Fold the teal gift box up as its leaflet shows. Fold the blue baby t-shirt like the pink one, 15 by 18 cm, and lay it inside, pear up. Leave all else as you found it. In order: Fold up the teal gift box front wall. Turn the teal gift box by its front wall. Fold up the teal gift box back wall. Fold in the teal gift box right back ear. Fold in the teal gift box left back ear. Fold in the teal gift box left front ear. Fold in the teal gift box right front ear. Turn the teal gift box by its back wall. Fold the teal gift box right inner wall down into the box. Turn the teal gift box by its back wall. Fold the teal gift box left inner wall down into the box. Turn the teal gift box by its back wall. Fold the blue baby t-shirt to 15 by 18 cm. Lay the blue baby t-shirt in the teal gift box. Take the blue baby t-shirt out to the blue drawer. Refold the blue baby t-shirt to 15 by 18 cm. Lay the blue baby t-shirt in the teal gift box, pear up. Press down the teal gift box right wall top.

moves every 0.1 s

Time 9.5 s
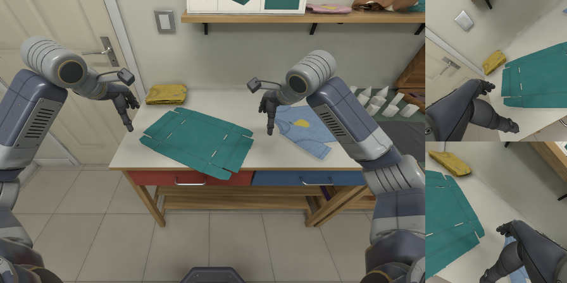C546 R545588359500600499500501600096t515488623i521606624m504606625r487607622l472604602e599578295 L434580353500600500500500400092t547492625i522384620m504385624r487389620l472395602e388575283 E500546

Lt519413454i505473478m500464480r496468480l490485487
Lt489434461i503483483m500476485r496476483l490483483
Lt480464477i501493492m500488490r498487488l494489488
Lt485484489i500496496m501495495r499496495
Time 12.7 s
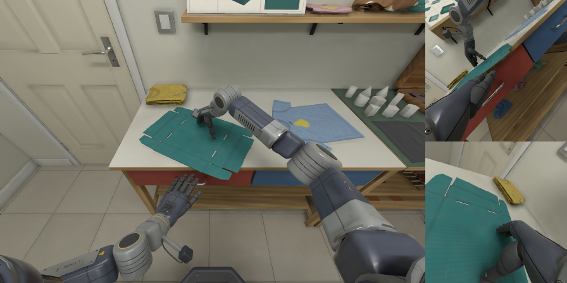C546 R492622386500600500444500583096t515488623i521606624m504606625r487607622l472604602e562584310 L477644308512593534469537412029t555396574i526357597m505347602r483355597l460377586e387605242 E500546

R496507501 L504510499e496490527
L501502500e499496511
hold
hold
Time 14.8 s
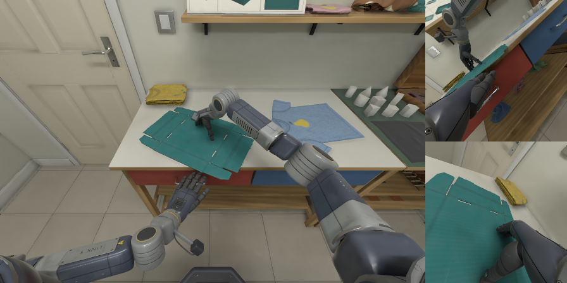C546 R491624386500600501443499582096t515488623i521606624m504606625r487607622l472604602e561585310 L483646313513593535468537413029t555396574i526357597m505347602r483355597l460377586e391607253 E500546

R501505499 L502493502
L502490502
L501490501
L501489501
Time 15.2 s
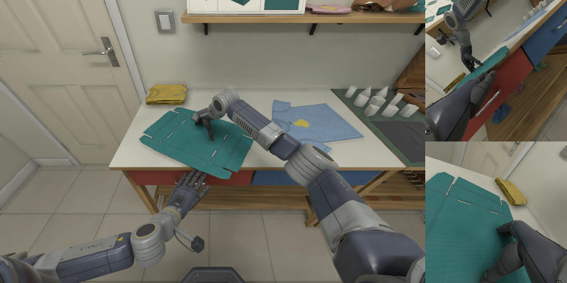C546 R491624387499600502442498582096t515488623i521606624m504606625r487607622l472604602e561586310 L483642314513593535468537413028t555396574i526357597m505349604r483355597l460377586e391607255 E500546

R501506498 L501489501
L500489503500501500500m500497496
L499488505500502500500m499496495
L498488507501503500500
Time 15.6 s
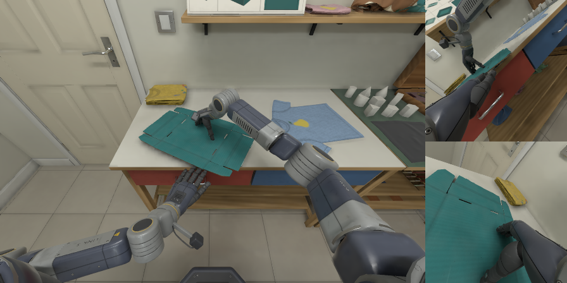C546 R491624387499600501443499582096t514488623i521606624m503607625r487607622l472604602e561585311 L483638315513593534466537413027t555396574i527357597m506351606r483355597l460377586e391606257 E500546

Rt502500500 L499488508501503500500i500499499m498493493
L499489509501503500500m498493492
R501508498t504501500m501500500 L500489510501503499500m498493492r499499499
Rt505501501 L500490511500503499500m497495494
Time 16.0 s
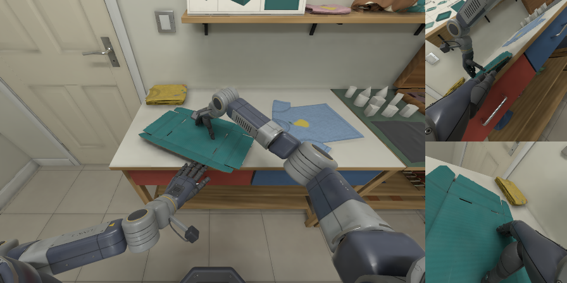C546 R491623387500600500443500582096t512487622i521606624m503607625r487607622l472604602e560584311 L483634318515593534462537415028t555396574i527357597m506350606r483356598l460377586e388602259 E500546

L501491512500502500500i500499499m497493492
Rt506501501 L502492512501502500500m497493492
Rt507501501 L502493512501503500500i500499498m497493492
Rt509501501m502499501 L502495513501502499500m497492490e498490511
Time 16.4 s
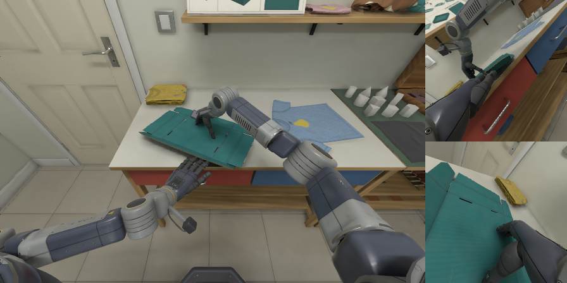C546 R491623387501600500442501582096t510488623i521606624m503608625r487607622l472604602e560584311 L483632322516593533458536417027t555396574i528357597m505351608r482356599l460377585e387598264 E500546

Rt511501501 L503496514501501499500m497491488e501493511
Rt513500501m502497501 L504497513i498499500m498489486r499497497
Rt514500501m501497500 L505497513501501500500i497500500m499488485
Rt515500501 L505498512i497499499m499488484r499497496
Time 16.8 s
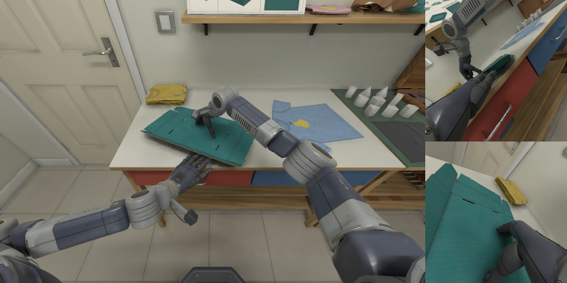C546 R491623387501600500442501581096t509488622i521606624m504608625r487607622l472604602e560584311 L485632326517593532456536418026t555396574i529357597m503352609r482357600l460377585e388597268 E500546

Rt517500501 L503499511i496498498m500487483r499495493
Rt518500501 L502498508502499499500i496498498m500487482r500495493
Rt518501501m500497501 Lm501487482r500496495
Rt519500501 Lm501486481
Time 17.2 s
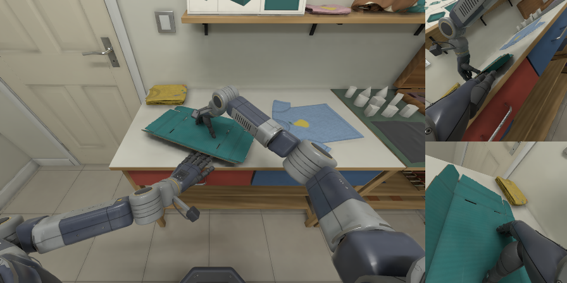C546 R491623387502600500442501581096t510488623i521606624m504607625r487607622l472604602e560583311 L486633328517593532456536418027t555396574i528356596m503352608r482356598l460377585e389597269 E500546

Rt520500501 Li496499498m501486480r500497497
Rt521500500 L500497504i495499499m501486479r500497496
R499513495m500497500 L500498501i495500500m502486479r500496496
R499514495t522501500 L499498498501498500500m502487480
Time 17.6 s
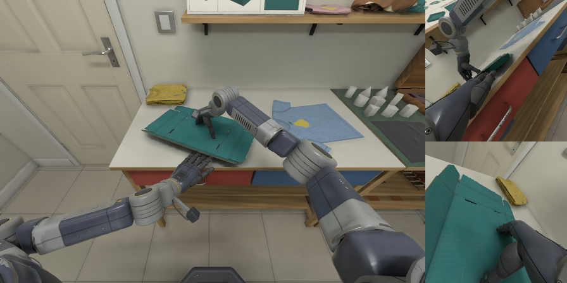C546 R491623387501600500441501581096t515486622i521606624m505607625r487607622l472604602e560584311 L486633327517593532456536418028t555396574i528355595m503351607r482355598l460377585e389598269 E500546

R499515496m500496501 L499498496i495500500m502488481r500496496
R500515496t517504500 L499499494502498499500i495501501m503489482r501497497
R501516496t516505501 L500499492503498499500m504490484r501499498
R501516496t513505501m498497501 L500499491503498499500i500501501m504488482r501499498
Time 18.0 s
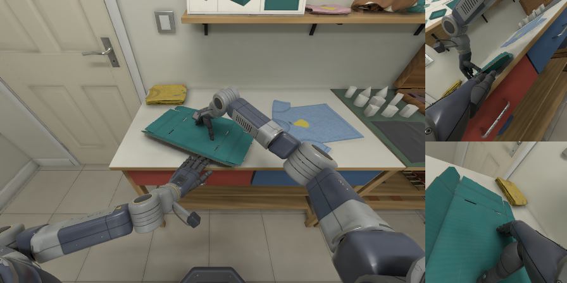C546 R491624387500600501441499581096t521485622i521606624m506607625r487607622l472604602e560585311 L485635324516593532459536416028t555396574i523356596m504349602r483354596l460377585e389600266 E500546

R501516497t511506501 L500499492i503500500m503486480
R501516497t510506501m497496502 L500499494502499499500m502489486r500501501
Rt509506501m496496502 L501498497i502500500
Rt506507502 Lm501492490
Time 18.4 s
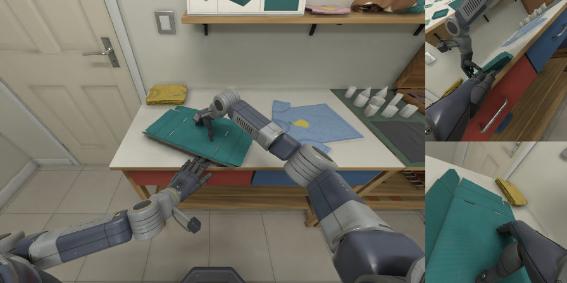C546 R491624388499600502441498581096t523486622i521606624m505607624r487607622l472604602e561586311 L485635322516593533461536415030t555396574i526356597m505346598r483355597l460377585e390602263 E500546

Rt505507502 Lm501492491
Rt504507502
Rt504507502m497496503 Lm500493491
Rt503507502
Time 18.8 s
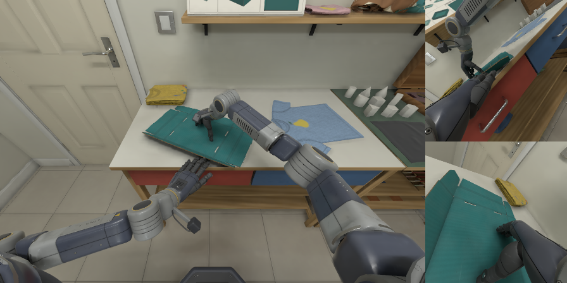C546 R491625387499600503441497581096t521487623i521606624m504607625r487607622l472604602e561586311 L485635322516593533461536415030t555396574i526356597m505346600r483355597l460377585e390602263 E500546

Rt502508502 L501496502m500493491
Rm497495502 L502493503
Rt501508502 L503491505m500492491
Rt501508502 L504491506m500491489
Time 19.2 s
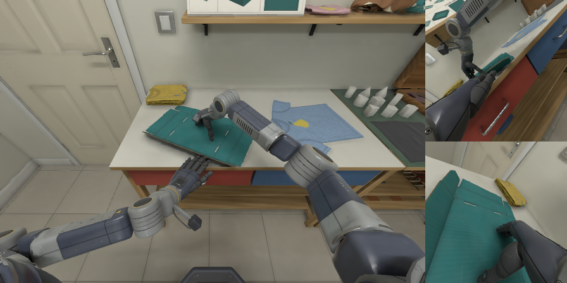C546 R491624388498600503442497581096t519487623i521606624m503608626r487607622l472604602e561586311 L485634323516593533461536415029t555396574i526356597m505348603r483355597l460377585e390602265 E500546

Rt500507501 L504491508m499491488
Rt501506501 L504492509m499490487
Rt501505501 L505493510
Rt501504500m500492501 L505494510m498490487
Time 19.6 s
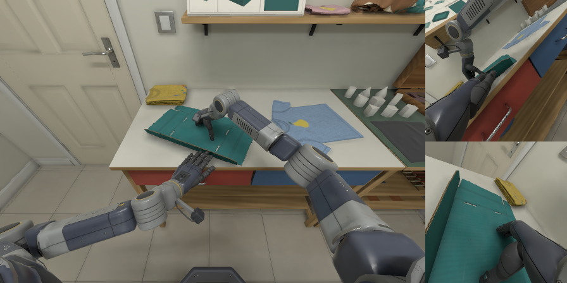C546 R491624388499600502442497581096t516489623i521606624m502609625r487607622l472604602e561586311 L487631326516593533461537416030t555396574i526356597m505346602r483355597l460377585e392602269 E500546

L504496510501500500500m499491487
Rm501491501 L504498509m499492488e503498510
Rt503504501m501490502 L503498507m499495492
Rt502504501 L502499504m499497495
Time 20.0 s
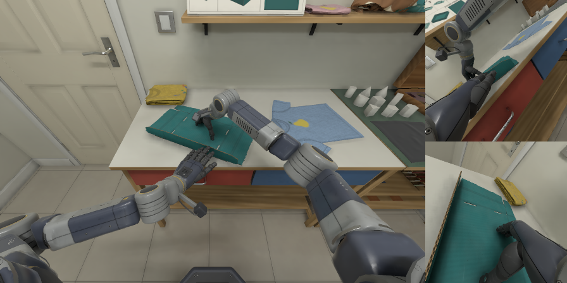C546 R491624388499600502442498582096t516488622i521606624m503609624r487607622l472604602e561586311 L489629329516593534461537416031t555396574i526356597m504343597r483355597l460377585e393601272 E500546

Rt501504501m501489503
Lm500497496
Rm501488503 Lm500498497
Lm500499499
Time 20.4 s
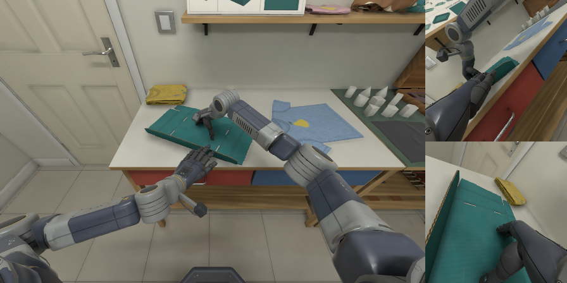C546 R491624388499600502442498582096t516488622i521606624m503609625r487607622l472604602e561586311 L489629330516592535461538416032t555396574i526356597m504341594r483355597l460377585e393601272 E500546

Rt501504501 Lm500504505
Rm502487503 Lm501505507
Rt500504501 Lm501503504r499500500
Rm502486502 Lm501503504
Lm500504505
Lm500505506
Rt500505501m502485502 Lm500505506
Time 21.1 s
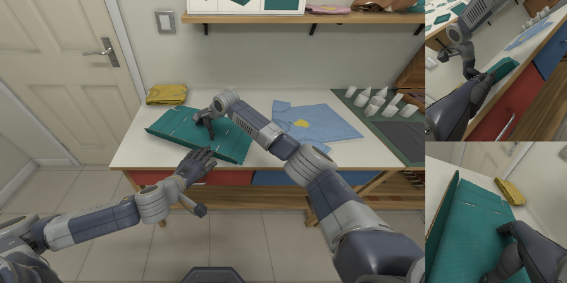C546 R491624388499600502443497582096t516487622i521606624m504608625r487607622l472604602e561586311 L489629330516592535461539417031t555396574i526356597m504343598r483357599l460377585e393602272 E500546

Lm500506507r499498498
Rt499505501
Lm501506507
Rm501486503 Lm501506508r499496496
Lm501507508
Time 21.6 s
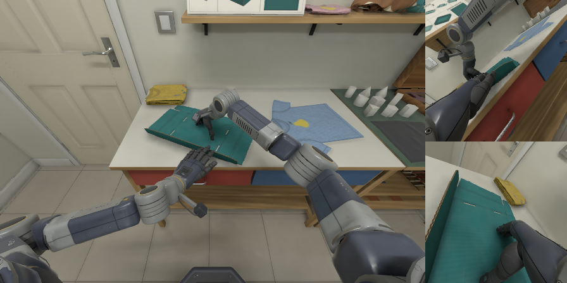C546 R491624388499600503443497582096t516488622i521606624m504604625r487607622l472604602e561586311 L489629330516592536461539417031t555396574i526356597m504344599r483357600l460377585e393602272 E500546

Lm501507509r498496496
Rm501490502 Lm501509509r498497497
Lr498496496
Rm501491502 Lm501511511r498496495
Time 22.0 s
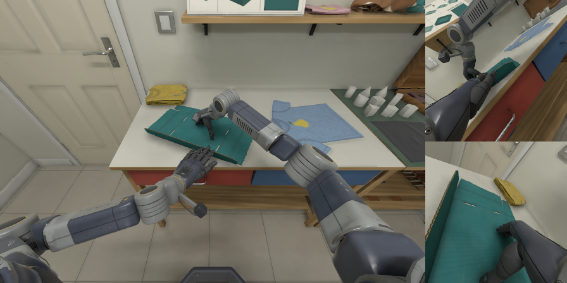C546 R491624388499600503443497582096t516488622i521606624m504604625r487607622l472604602e561586311 L489628330517592536461540417030t555396574i526356597m504346601r482358601l460377585e393602272 E500546

Rm501492502 Lm501508507r499495493
Lm500504502r500497496
Rt499505501m501493502 Lm499494493r501500500
Lm499493492r501502502
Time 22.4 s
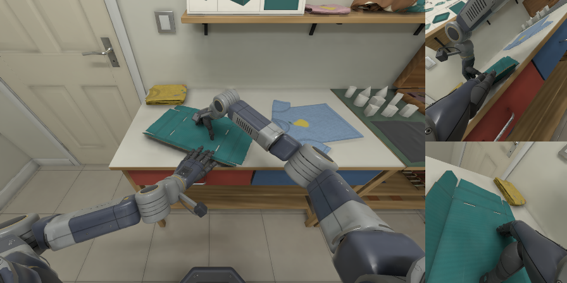C546 R491624388499600503443497582096t516488622i521606624m504604625r487607622l472604602e561586311 L488629330516593534461538416026t555396574i526356597m505354609r481353595l460377585e393601272 E500546

Rm501494502 L500500501m500493493
L502501505
Rt498505501m501495502 L504502508499500501500
L505502509
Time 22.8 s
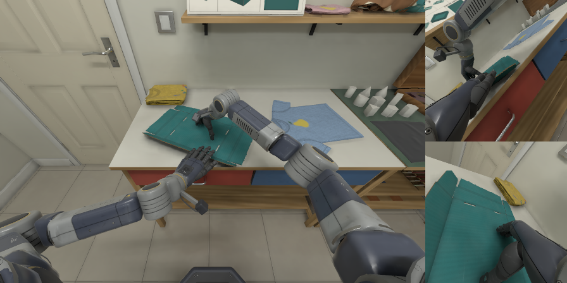C546 R491624388499600503443497582096t516488622i521606624m504604626r487607622l472604602e561586311 L489630332515593533460537416029t555396574i526356597m505347602r482355597l460377585e394601274 E500546

Rm501496502 L504502511499500500500
L505504510
Rm501497502 L504505509
L504505508
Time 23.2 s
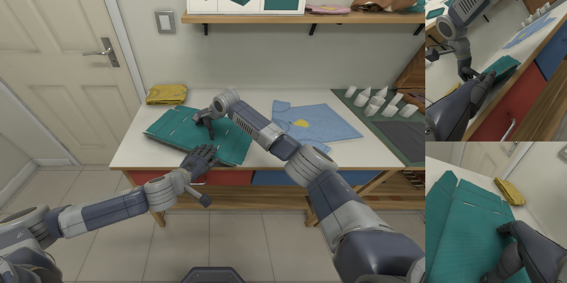C546 R491624388499600503443497582096t515489622i521606624m504604626r487607622l472604602e561586311 L491631336515593533460536416029t555396574i526356597m505347602r482355597l460377585e396601277 E500546

Rm501498502 L503504507
L502503504
hold
Rm501499501
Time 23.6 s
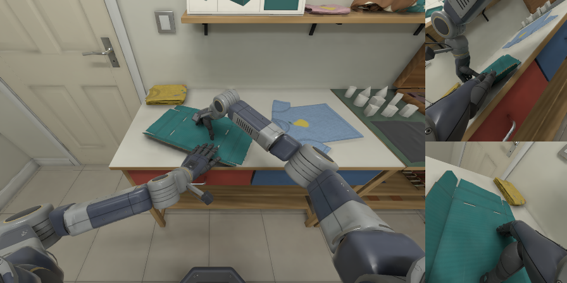C546 R491624388499600503443497582096t515489622i521606624m504604626r487607622l472604602e561586311 L492632338515593533460536416029t555396574i526356597m505347602r482355597l460377585e398602278 E500546

hold
Rm501500501
hold
Rm501500501 L500500501
Rm501501501
L499501501
hold
Rm501502501
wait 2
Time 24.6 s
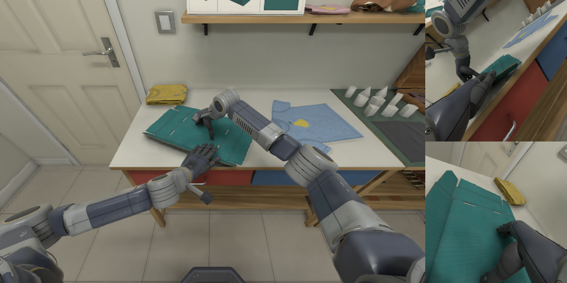C546 R491624388499600503443497582096t515489622i521606624m504605626r487607622l472604602e561586311 L492633338515593533460536416029t555396574i526356597m505347602r482355597l460377585e397602278 E500546

L496492498499500501500
Rm501503500 L492484496e492486503
L488483493499500500500e488484499
L486485491498500500500e486486495
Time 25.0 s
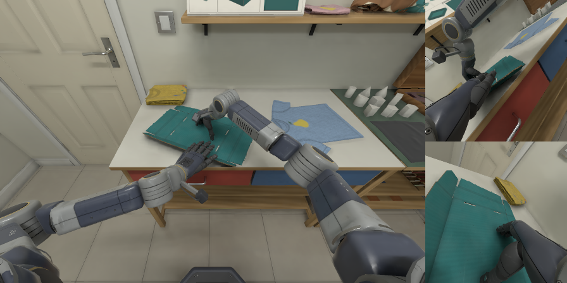C546 R491624388499600502443497582096t515489622i521606624m504605625r487607622l472604602e561586311 L488627335515594531460535415029t555396574i526356597m505347602r482355597l460377585e394597278 E500546

L483489488498500501500
Rm500503501 L481492486498500501500
Rm500504501 L479495485497500501500
L479498484497500501500
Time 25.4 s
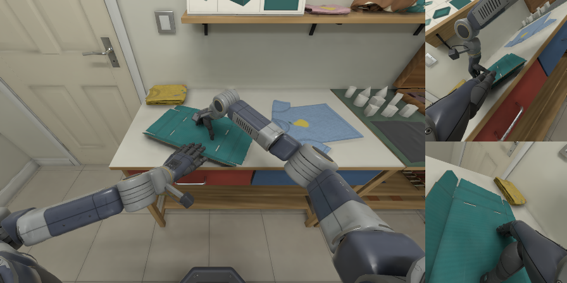C546 R491624388499600502443497582096t515489622i521606624m504605625r487607622l472604602e561586311 L479623329513595528460531414029t555396574i526356597m505347602r482355597l460377585e387592271 E500546

L480501484497500502500
L480502485497500502500
Rm501505500 L481503486497500501500e486484478
L484504487497500501500
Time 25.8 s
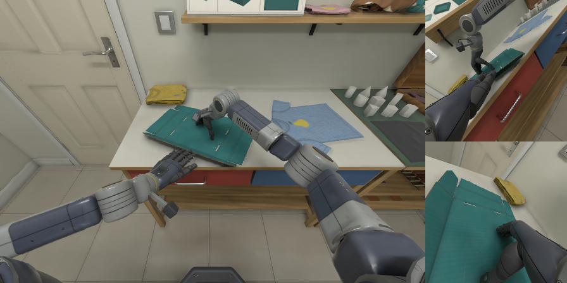C546 R491624388499600502443497582096t515490623i521606624m504605625r487607622l472604602e561586311 L471624322511596525459527413029t555396574i526356597m505347602r482355597l460377585e380587261 E500546

L491503492
L497501498
Rm501505500
hold
Rm501506500
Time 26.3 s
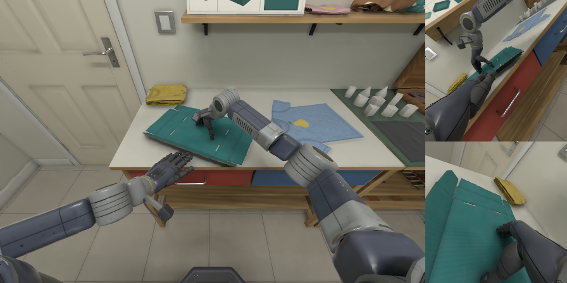C546 R491624388499600502443498582096t515490623i521606624m504606625r487607622l472604602e561586311 L469624321511597524459526413029t555396574i526356597m505347602r482355597l460377585e378585258 E500546

hold
hold
L501504501
L502509501
L502511501501500500500
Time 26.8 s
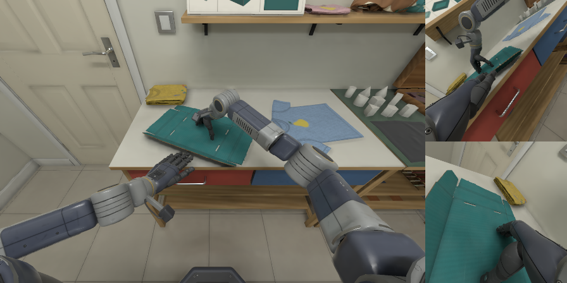C546 R491624388499600502443498582096t515490623i521606624m504606625r487607622l472604602e561586311 L469626321511597524459526413029t555396574i526356597m505347602r482355597l460377585e379586258 E500546

L502511501
Rm501507500 L503511502
L503511503501500499500
Rt499503501 L504510505
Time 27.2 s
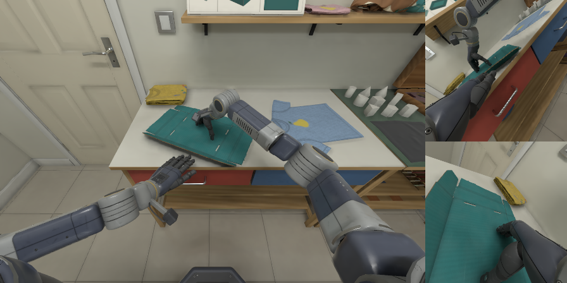C546 R491624388499600502443498582096t515490623i521606624m504607625r487607622l472604602e561586311 L471631321512596525459528413029t555396574i526356597m505347602r482355597l460377585e380591256 E500546

L504508508500500500500
L505507510
Rt500503500m501503500 L505505511
Rt500503500 L505502511
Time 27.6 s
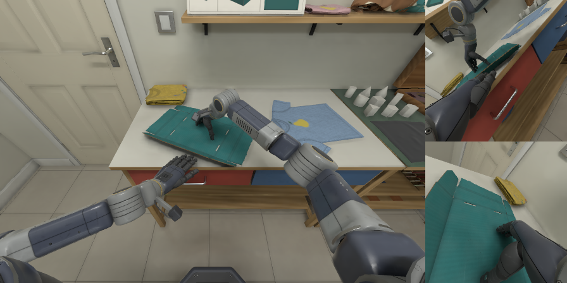C546 R491624388499600502443498582096t515489623i521606624m504610625r487607622l472604602e561586311 L472634325512596525459528413029t555396574i526356597m505347602r482355597l460377585e383593259 E500546

Rm500501501 L505500512
Rt500504501m500499501 L505497512
L505494510
Rm500498501 L505492510
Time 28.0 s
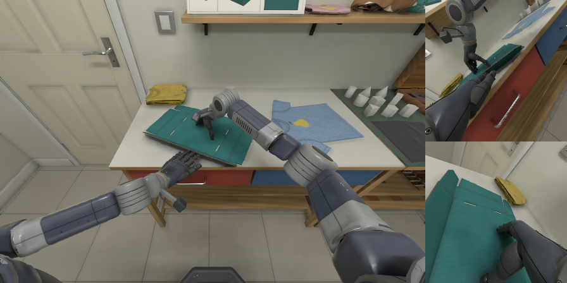C546 R491624388499600502443498582096t515489622i521606624m504610625r487607622l472604602e561586311 L475633330512596525459527413028t555396574i526356597m505349604r482355597l460377585e385593265 E500546

Rt500504501m500497501 L504491510499500501500
Rm500497502 L504491511497500502500m499498497
Rm500496502 L505492512496500502500m499495494e505485524
Rm500495502 L505494512496500502500m499495494e505484523
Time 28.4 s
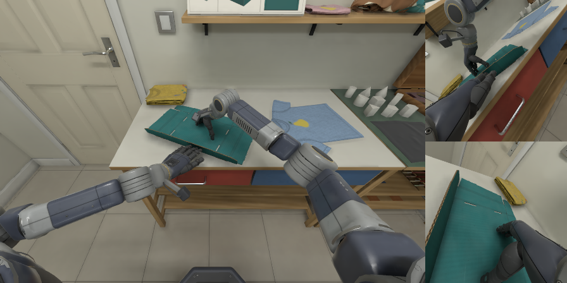C546 R491624388499600502443498582096t514489622i521606624m504610625r487607622l472604602e561586311 L476629334510597521459524412026t555396574i526356597m505353608r482355597l460377585e386589273 E500546

Rm500494502 L505495511495500502500m499493492e507485522
Rt502504501m501493502 L505496510494500503500m499492491
L504496510494500503500m499490489
Rm501492502 L503497509495500503500m499490489
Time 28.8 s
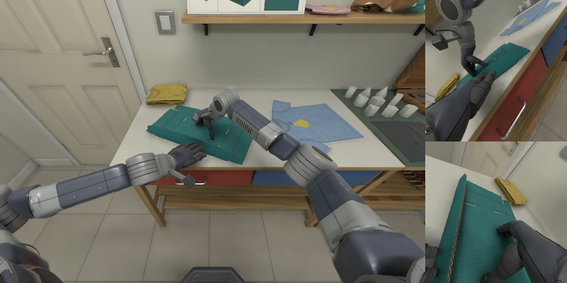C546 R491624388499600502443498582096t514489622i521606624m504610625r487607622l472604602e561586311 L478627337507599514458516411027t555396574i526356597m504352607r482355597l460377585e389584281 E500546

Rm501491502 L503498508495500503500m499489488
Rt502504501m500490502 L503499507495500503500
L503500507495500502500m500495494
Rm500489502 L502501506495500502500m501496494
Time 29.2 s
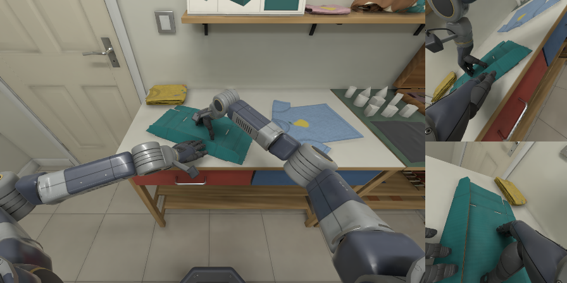C546 R491624388499600502442498582096t514489622i521606624m504610625r487607622l472604602e561586311 L479626339504600508458509410031t555396574i526356597m504343598r482355597l460377585e391580286 E500546

Rt503504501 L502501505495500502500m500497495
Rm501488502 L502501504
L501501503498500501500m500498496
Rm501487502 Lm501498497
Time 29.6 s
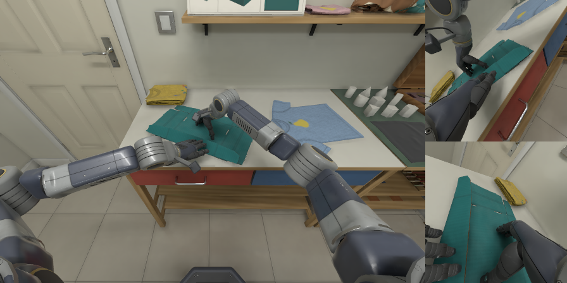C546 R491624388499600502442498582096t515489622i521606624m504610625r487607622l472604602e561586311 L480626340503600505458506410031t555396574i526356597m504344600r482355597l460377585e392579288 E500546

Rm501486502 Lm501499497
hold
Rt503504501m501485502
L500502499498500501500m501498497
Rm501485502 L498501496500500500500m501498495
Rt503504501 L496500492502500500500m501499496
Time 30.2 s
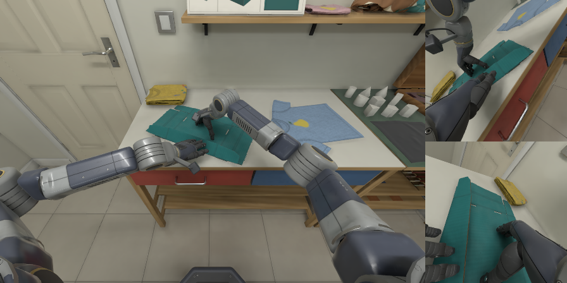C546 R491624388499600502442498582096t515488622i521606624m504607624r487607622l472604602e561586311 L479626339503600507458507410030t555396574i526356597m504345600r482355597l460377585e391579287 E500546

Rt503504501m500486503 L495500489503500499500m500498495
L494502488503500499500m500498495
Rm500485503 L494504487503501498500m500501499
L495505487503501498500m500502502e491506482
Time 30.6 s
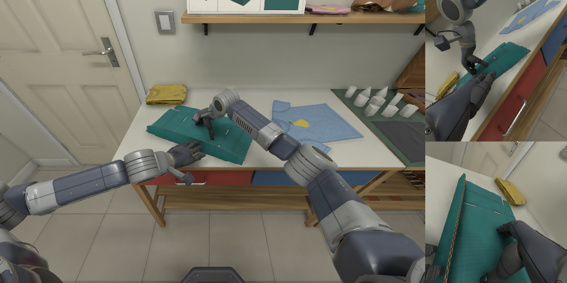C546 R491624388499600502442497582096t515488622i521606624m504607625r487607622l472604602e561586311 L477626335506599513458514410031t555396574i526356597m505343595r482355597l460377585e387583279 E500546

L495507488503500499500e493507484
L496509490503500499500m500501502e494510483
L496510492503500498500m500499500e495512481
Rm500485503 L498507494502500499500m500499501e497509487
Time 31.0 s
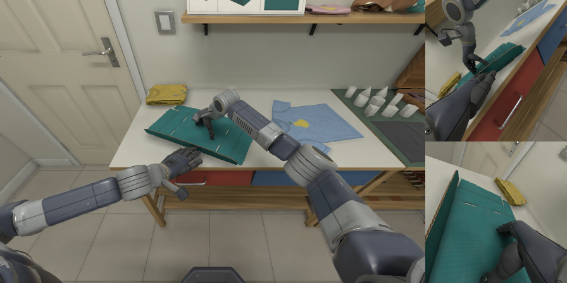C546 R491624388499600502442497582096t515488622i521606624m504607625r487607622l472604602e561586310 L475630330509598518458520411030t555396574i526356597m505345598r482355597l460377585e385587271 E500546

L500503497501500500500m500501503e498504495
L500501499m500503505
hold
hold
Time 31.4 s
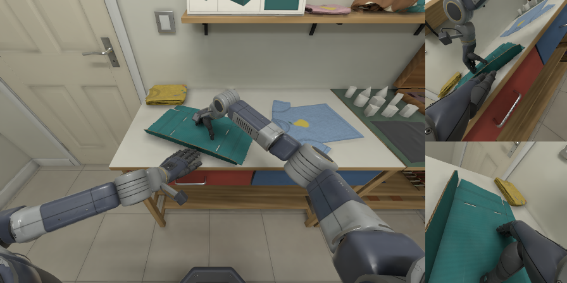C546 R491624388499600503442497582096t515488622i521606624m504607625r487607622l472604602e561586310 L474630329509598519458521411030t555396574i526356597m505346602r482355597l460377585e384588270 E500546

hold
L502497504
L504495507499500501500
L505494509497500501500
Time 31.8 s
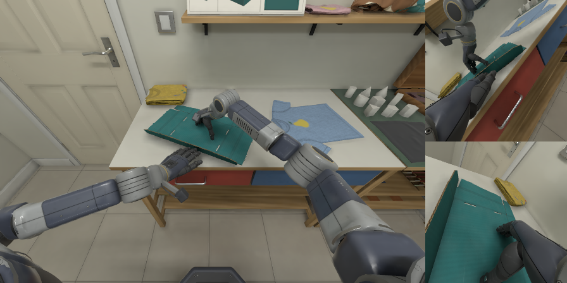C546 R491624388499600503442497582096t515488622i521606624m504607626r487607622l472604602e561586310 L475629331508598518458520411029t555396574i526356597m505347603r482355597l460377585e385587272 E500546

L505493510497500501500m500499499
L505494511497500502500
Rm500485502 L506495512496500502500m499499498
L506496512495500502500
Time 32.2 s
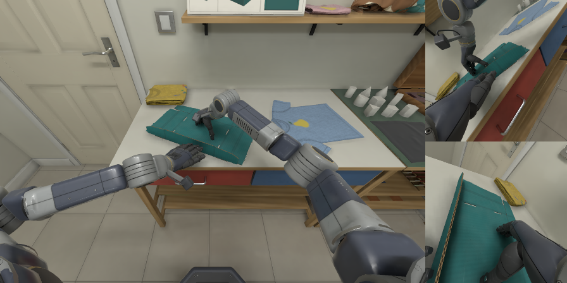C546 R491624388499600503442497582096t515488622i521606624m504607626r487607622l472604602e561586311 L477627335506599513458514410028t555396574i526356597m505349605r482355597l460377585e388583280 E500546

L506497512495500503500m499498497
Rm501485502 L505498511494500503500m499497496e509486519
L505499510494500502500e510487517
L504501509495500502500
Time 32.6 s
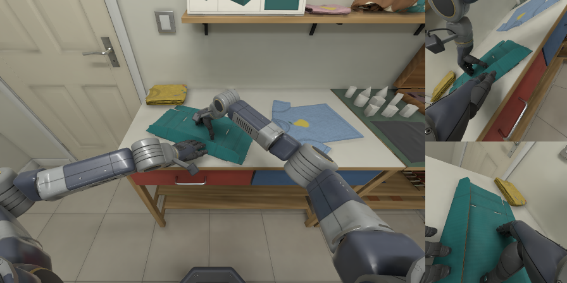C546 R491624388499600503442497582096t515488622i521606624m504607625r487607622l472604602e561586311 L479625339503600505457506410028t555396574i526356597m504350605r482355597l460377585e392578287 E500546

L503502508494500503500m500496496
Rm501485501 L503503507494500503500
L504506509493500503500m500495495
L504510509493500504500
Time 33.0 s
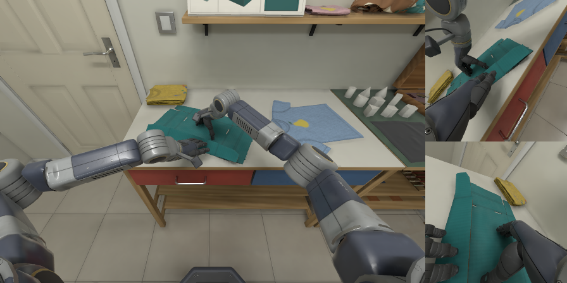C546 R491624388499600503442497582096t514490622i521606624m504604625r487607622l472604602e561586311 L480625342500600501457501410028t555396574i526356597m504349604r482355597l460377585e394576292 E500546

Rt505503501m501488502 L503511508493500504500m500495495
Rm501491502 L501510505m500497497
Rt505502501m501494502 L500508503494499502500m500499498
Rm501495502 Lm499501502
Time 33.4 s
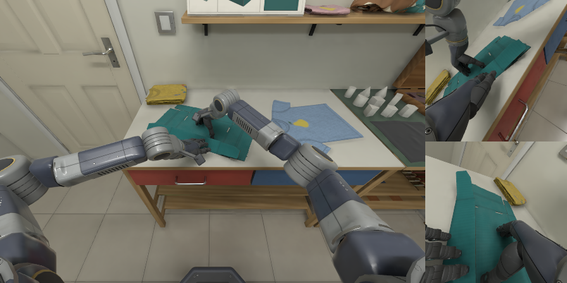C546 R491624388499600503443497582096t515491623i521606624m504600625r487607622l472604602e561586311 L481626343499600498457498410032t555396574i526356597m505342595r482355597l460377585e396576293 E500546

Rm501496502
Rt504501500m502498502 Lm499501502
Rm502499502 Lm499503504
Rm502500502 L500504502496499502500m499503504
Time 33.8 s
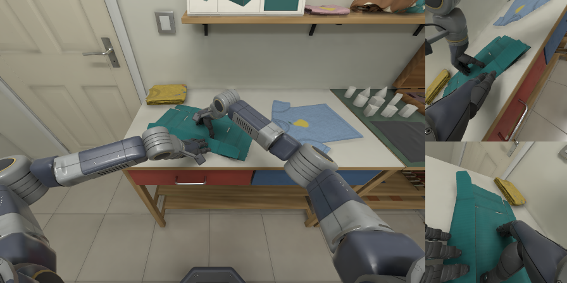C546 R491624388499600503443497582096t516491623i521606624m504601626r487607622l472604602e561586311 L481626343499600498458498409032t555396574i526356597m505341596r482355597l460377585e396576293 E500546

Rt503502501m502501502 L501500500498499501500m499504505
Rm502502501 L501496498499498500500m499504505
Rt502502500m501503501 L502493496500498499500m499504505
Rt502502500m501505501 L500494493501498499500m500505505
